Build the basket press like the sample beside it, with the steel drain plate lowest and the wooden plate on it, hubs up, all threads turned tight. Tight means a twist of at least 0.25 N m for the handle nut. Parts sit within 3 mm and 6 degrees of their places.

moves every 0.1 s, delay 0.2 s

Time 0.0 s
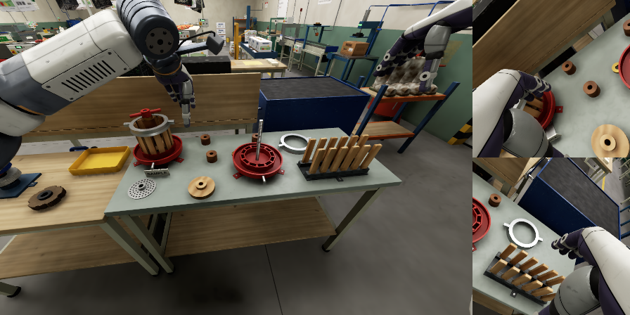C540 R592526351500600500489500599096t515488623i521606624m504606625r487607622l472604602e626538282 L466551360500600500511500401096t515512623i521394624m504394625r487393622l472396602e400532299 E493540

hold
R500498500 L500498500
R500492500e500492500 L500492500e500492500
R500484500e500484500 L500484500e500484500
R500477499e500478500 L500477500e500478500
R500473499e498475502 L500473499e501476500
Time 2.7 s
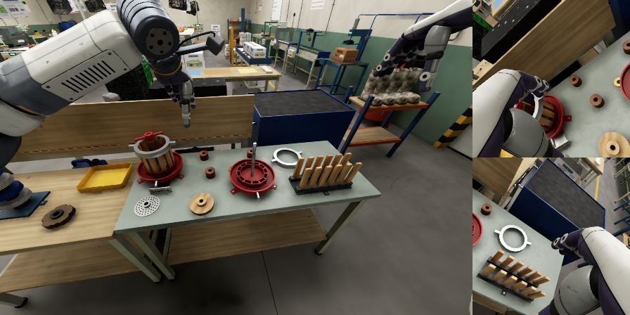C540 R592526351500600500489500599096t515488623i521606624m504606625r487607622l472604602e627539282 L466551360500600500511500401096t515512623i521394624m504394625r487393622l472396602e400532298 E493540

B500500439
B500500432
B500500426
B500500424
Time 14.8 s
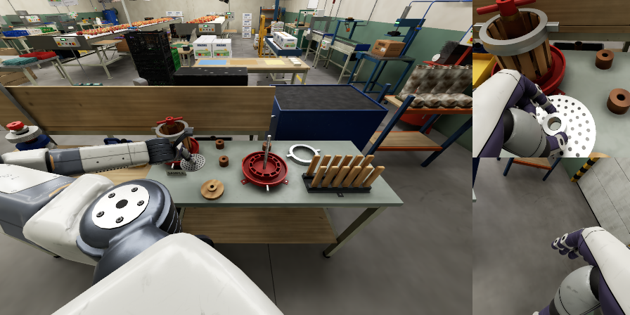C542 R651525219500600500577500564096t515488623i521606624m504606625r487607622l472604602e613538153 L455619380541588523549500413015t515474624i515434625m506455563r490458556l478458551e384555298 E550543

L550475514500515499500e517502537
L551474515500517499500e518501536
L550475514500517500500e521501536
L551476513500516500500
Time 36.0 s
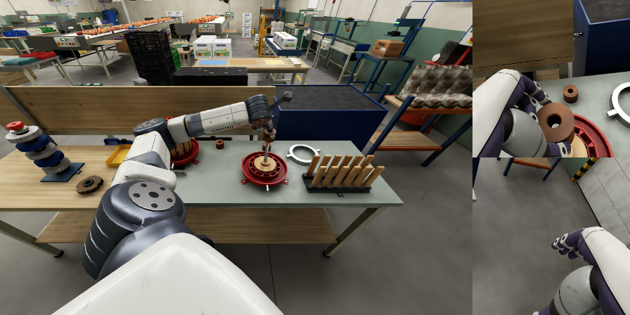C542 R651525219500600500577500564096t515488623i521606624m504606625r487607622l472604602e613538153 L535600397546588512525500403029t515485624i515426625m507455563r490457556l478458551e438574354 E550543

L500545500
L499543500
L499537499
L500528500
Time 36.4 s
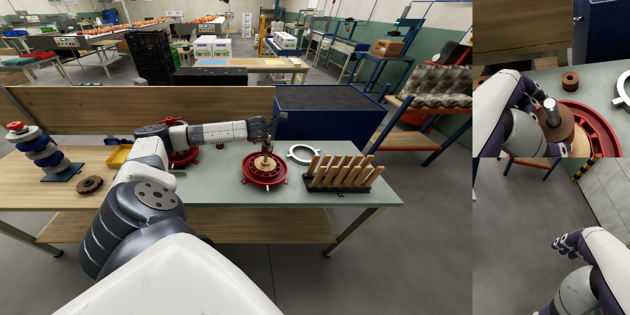C542 R651525219500600500577500564096t515488623i521606624m504606625r487607622l472604602e613538153 L535618397546588512525500403029t515485624i515426625m507455563r490457556l478458551e437577352 E550543

L500520500
L500515500
L500507500
hold
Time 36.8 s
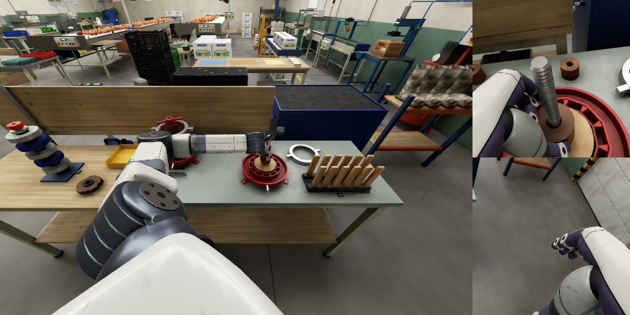C542 R651525219500600500577500564096t515488623i521606624m504606625r487607622l472604602e613538153 L535631397546588512525500403029t515485624i515426625m507455563r490457556l478458551e437582351 E550543

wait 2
Lt500489499i501511498
L500499501t500499500i500501500
Lt500502500i500498500
L500496500t500504500i500496500
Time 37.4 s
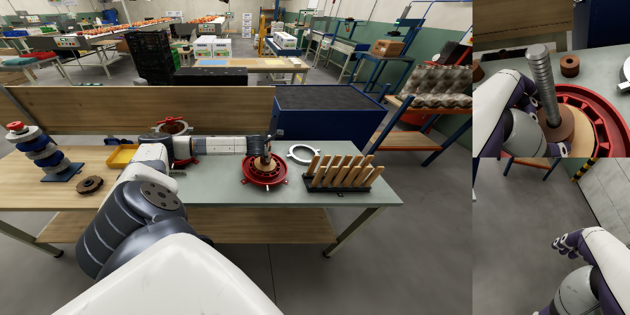C542 R651525219500600500577500564096t515488623i521606624m504606625r487607622l472604602e613538153 L535632397546588512525500403030t515486624i514426625m507455563r490457556l478458551e437583351 E550543

L500487500t500509500i500488500m500501503r500501502l500501501
L498477500t500513500i500484500m500500506r500503503l501502505
L492474500t500508500i500488500m500500506r500502506l500501504
L485477501t500503500m500500506r500501504l501502504
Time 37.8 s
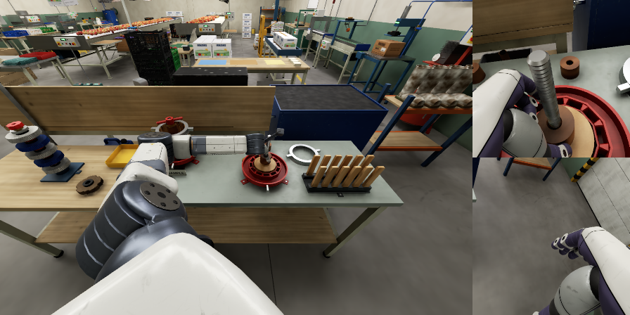C542 R651525219500600500577500564096t515488623i521606624m504606625r487607622l472604602e613538153 L535630397546588512525500403037t515490625i514421625m507455564r490458556l478459551e437582351 E550543

L479485509t500499500m500501505r500500503l501501504
L476493519m500501504r500500502l501501504
L478502533r500500502
L484509544i501500500r500500502
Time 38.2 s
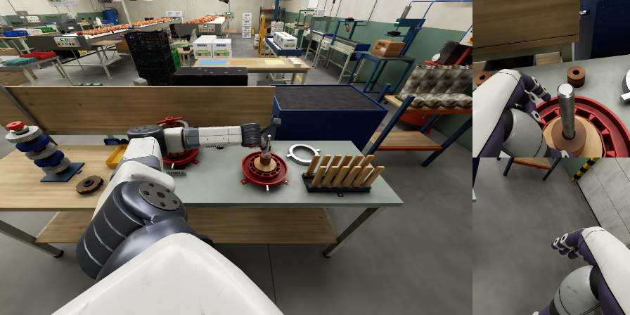C542 R651525219500600500577500564096t515488623i521606624m504606625r487607622l472604602e613538153 L528621399546588512525500403050t515498625i514409625m507456572r490460562l479461557e430574351 E550543

L496513550m500500501r500500502l500500501e514507505
L509513552r500500502
L521514550
L528516546
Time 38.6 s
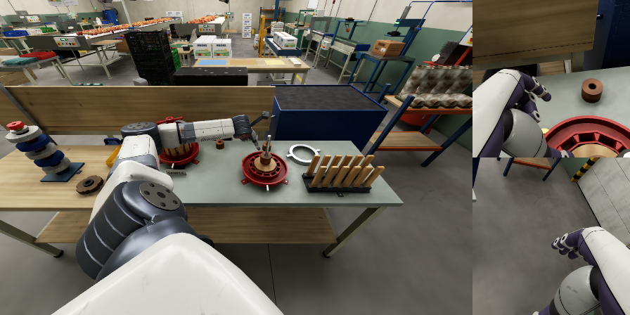C542 R651525219500600500577500564096t515488623i521606624m504606625r487607622l472604602e614538153 L523624415546588511525500403049t515498625i515409625m507457574r490460564l479461559e431574351 E550543

L533518542
L536521538
L535525532
L531527526
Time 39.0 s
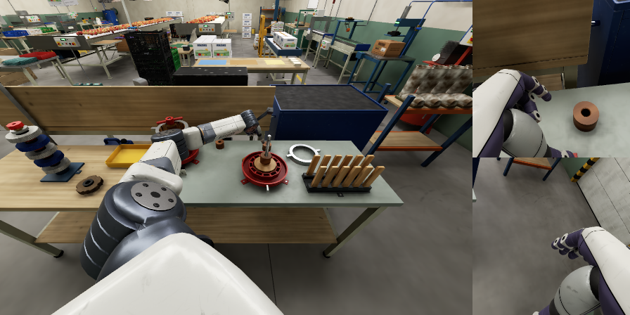C542 R651525219500600500577500564096t515488623i521606624m504606625r487607622l472604602e613538153 L533630434546588511525499403049t515497625i515409625m506457574r490460566l479461559e450583354 E550543

L520527515
L510524506
L503515501
hold
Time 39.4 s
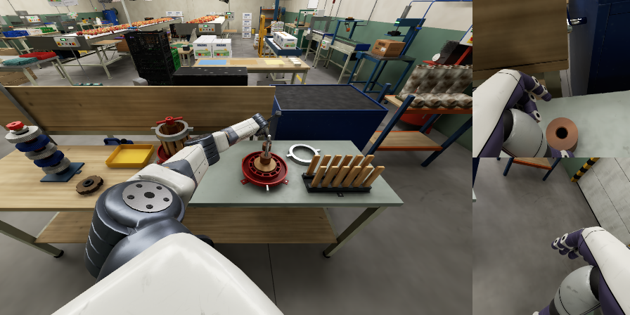C542 R651525219500600500577500564096t515488623i521606624m504606625r487607622l472604602e613538153 L545642445546588511525500403049t515497625i515409625m506457574r490460566l479461559e475588354 E550543

hold
hold
L500506500t501496500i500505500
L500512500
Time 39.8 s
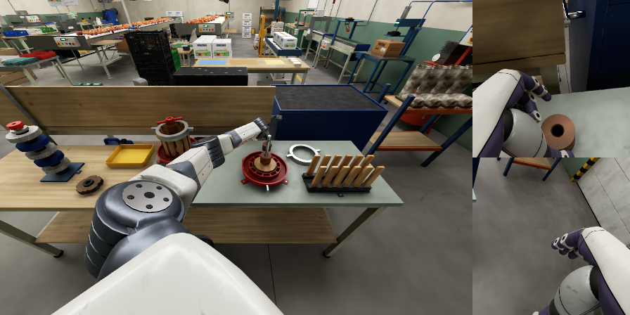C542 R651525219500600500577500564096t515488623i521606624m504606625r487607622l472604602e613538153 L546644446546588512525500403049t515497625i515409625m506457574r490460566l479461559e476589353 E550543

L500518500t500496500i499505500
L501519500t500496500i500505500
L501517499i500505500
L500512500t500497500i500505500
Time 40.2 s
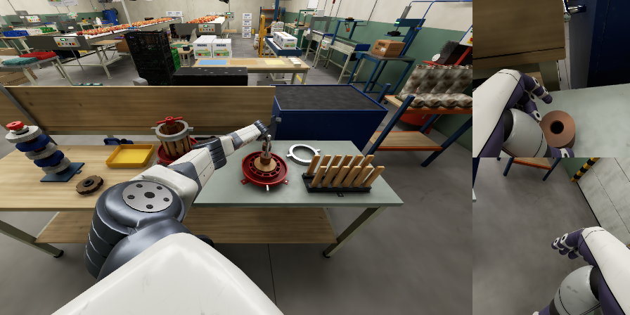C542 R651525219500600500577500564096t515488623i521606624m504606625r487607622l472604602e613538153 L545648446546588512525500403044t515494625i515414625m506457574r490460566l479461559e478590352 E550543

L500506500t500497500i500505500
Lt500497500i500505500
Lt500497500i500505500
Lt500496500i500505500
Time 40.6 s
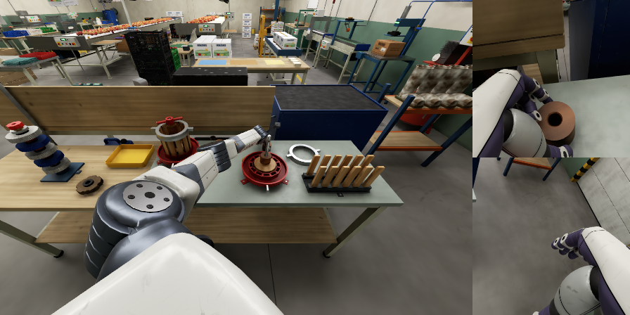C542 R651525219500600500577500564096t515488623i521606624m504606625r487607622l472604602e613538153 L546654446546588512525500403036t515490625i515421625m506457574r490460566l479461559e481591351 E550543

Lt500496500i500505500
Lt500496500i500501500
Lt501494499i501507499m500500499
L500498500t501486498i502514497m500500497r500500497l500499498
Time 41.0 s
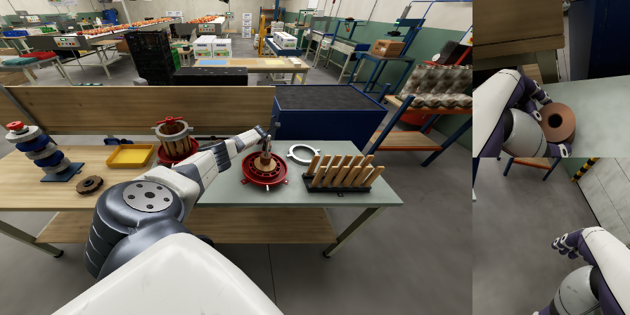C542 R651525219500600500577500564096t515488623i521606624m504606625r487607622l472604602e613538153 L546654446546588512525500403031t515487625i515425626m507457574r490460566l479461559e481591351 E550543

L500486500t501480497i502521495l501500497e491493505
L499472500m500500497l501500497
L493457498t501479496i502521495m500500497r500500497l501499497
L487450495t502479496m500500497l501500497
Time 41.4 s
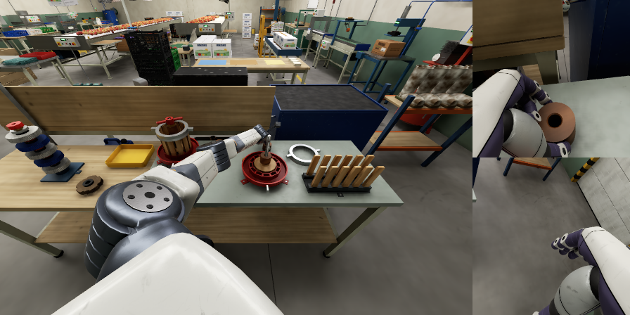C542 R651525219500600500577500564096t515488623i521606624m504606625r487607622l472604602e613538153 L546652445546588512525500403029t515486624i515426625m507457572r490460563l479461558e480591352 E550543

L485447488m500500497r500500497l500500498
L487448479m500500497r500500497l500500498
L491450472
L495452469m500500497r499499498l500499498e469481503
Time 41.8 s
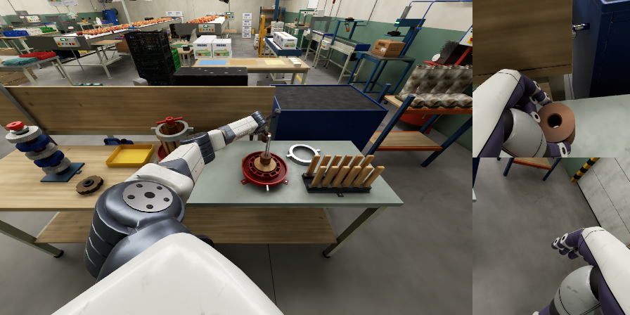C542 R651525219500600500577500564096t515488623i521606624m504606625r487607622l472604602e613538153 L541630442546588512525500403029t515485624i514427625m507457568r491460560l479461554e462584356 E550543

L498454465
L499455463
L500457461m500499498r500499499l500499499
L500459460
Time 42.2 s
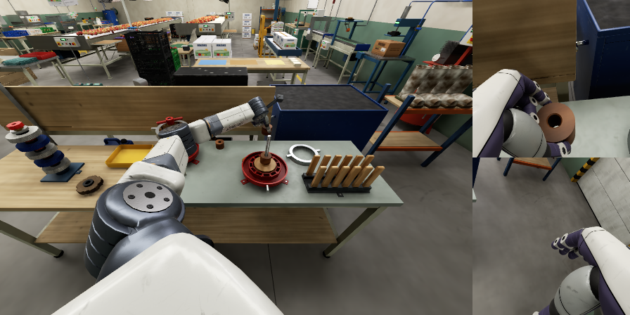C542 R651525219500600500577500564096t515488623i521606624m504606625r487607622l472604602e613538153 L539613431545588513525501403029t515485624i514427625m507457565r490460558l479460552e452578357 E550543

L499462456
L497467454m500499499r500499499l500499499
L494477455
L492487460
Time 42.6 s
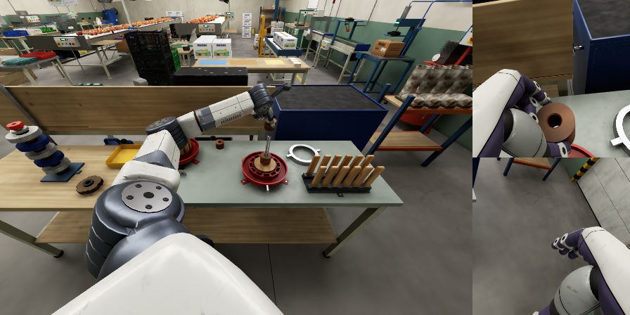C542 R651525219500600500577500564096t515488623i521606624m504606625r487607622l472604602e613538153 L538596414546588512525501403029t515485624i514427625m507456563r490459557l478459552e446573356 E550543

L493500472
L496509486
L499509495
L500504499
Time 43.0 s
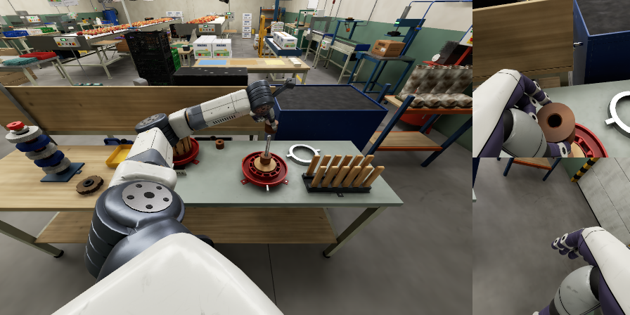C542 R651525219500600500577500564096t515488623i521606624m504606625r487607622l472604602e613538153 L535590397546588512525501403029t515485624i514427625m507455562r490458556l478458551e439571355 E550543

hold
hold
hold
L500505501
